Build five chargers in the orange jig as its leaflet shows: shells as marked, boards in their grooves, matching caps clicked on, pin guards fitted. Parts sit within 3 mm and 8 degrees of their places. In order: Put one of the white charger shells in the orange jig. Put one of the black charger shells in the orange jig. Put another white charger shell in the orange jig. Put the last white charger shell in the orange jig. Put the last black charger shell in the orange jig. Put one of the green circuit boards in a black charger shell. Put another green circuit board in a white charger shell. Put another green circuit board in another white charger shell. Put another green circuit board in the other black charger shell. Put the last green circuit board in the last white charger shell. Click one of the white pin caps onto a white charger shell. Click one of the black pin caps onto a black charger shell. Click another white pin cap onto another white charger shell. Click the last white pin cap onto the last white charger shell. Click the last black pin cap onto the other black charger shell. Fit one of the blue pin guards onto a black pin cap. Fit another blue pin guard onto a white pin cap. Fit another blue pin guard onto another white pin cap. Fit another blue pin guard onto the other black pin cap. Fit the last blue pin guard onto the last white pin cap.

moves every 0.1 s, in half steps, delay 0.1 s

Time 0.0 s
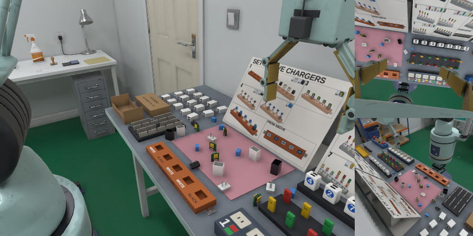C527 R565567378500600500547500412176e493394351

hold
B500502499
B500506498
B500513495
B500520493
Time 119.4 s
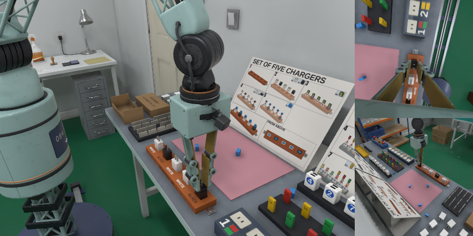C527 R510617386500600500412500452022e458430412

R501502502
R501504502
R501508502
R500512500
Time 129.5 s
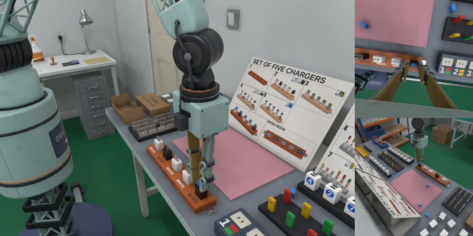C527 R510616386500600500548500412033e457429412

R535436500500498500490
R567442501500490500500
R598476499500480500500
R613504501501476502500
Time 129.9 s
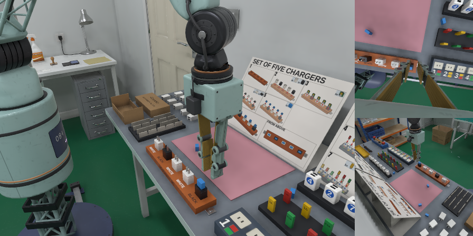C527 R520606386501600500552500415023e455426416

R613512503500474500500
R615516502499472498500
R615516500499472496500
R615516500499472496500
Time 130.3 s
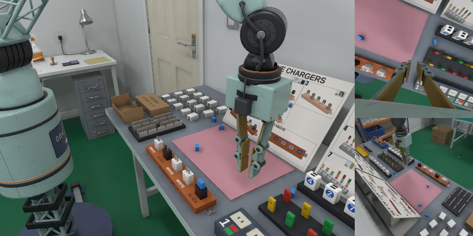C527 R544608387498600501568502427023e467438417

R613522503499472496500
R605536503499474496500
R594552500498476494500
R565566500500482494500
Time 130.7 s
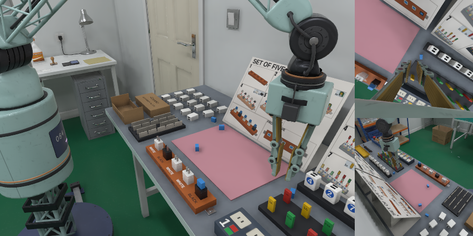C527 R567613387497600500581503441023e480454418

R534566501500490494500
R513542500
hold
R498500501
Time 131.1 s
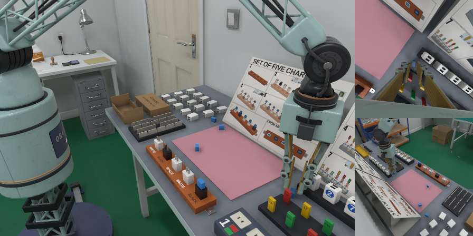C527 R574624387498600501585502447023e488467418

hold
hold
hold
R500510500500496500500
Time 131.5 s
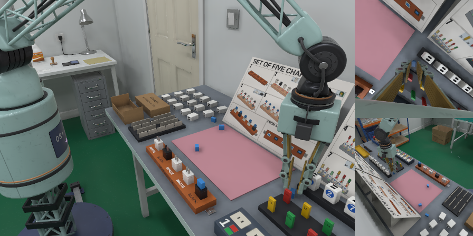C527 R574624387500600500585500447022e487466418

R500518500500494500500
R500520500
R500514500
hold
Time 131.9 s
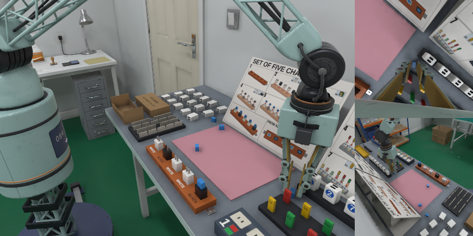C527 R574627387500600501586500449022e488467417

hold
R500498500500500500478
R500500500
hold
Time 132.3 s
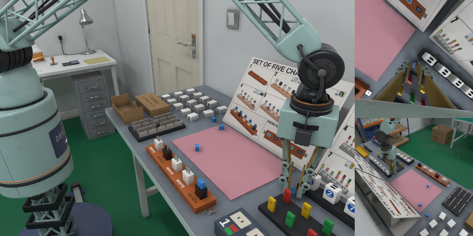C527 R574628387500600500586500449016e488468417

hold
hold
hold
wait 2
R494464502500488500500
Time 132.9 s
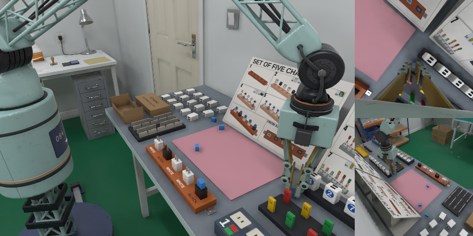C527 R574628387500600501586500449012e488468417

R482426503500478500500
R455410509500470500500
R429428514501464502500
R406454521501462504500
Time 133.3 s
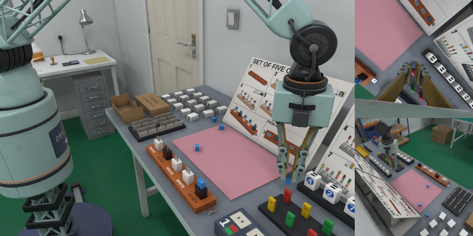C527 R567614388501600500594499465012e482457419

R396468522501462504500
R392484523502462506500
R388484524502462508500
R390484524502462506500
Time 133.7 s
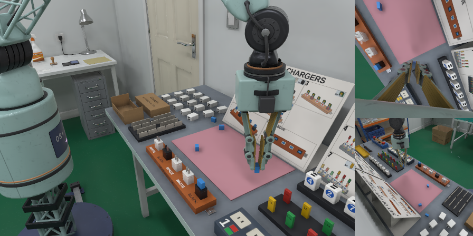C527 R545607393502600500600498494012e470438421

R390484524502462506500
R390484524502462506500
R390488524502462506500
R390494524502462506500
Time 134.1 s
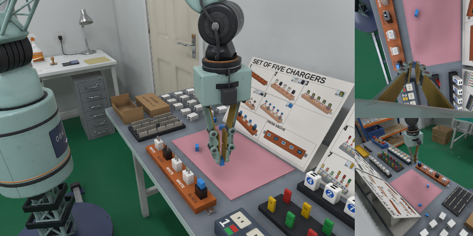C527 R522604397502600500597498522012e458425423

R396506522502464506500
R423526516502470506500
R455540509502480506500
R480534504500490506500
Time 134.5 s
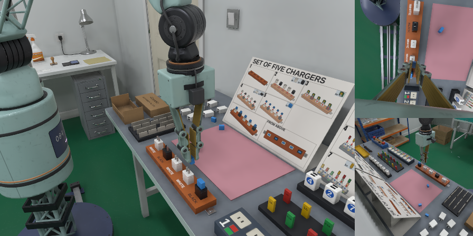C527 R503607401502600500589499545012e449418424

R496514501499496504500
hold
hold
hold
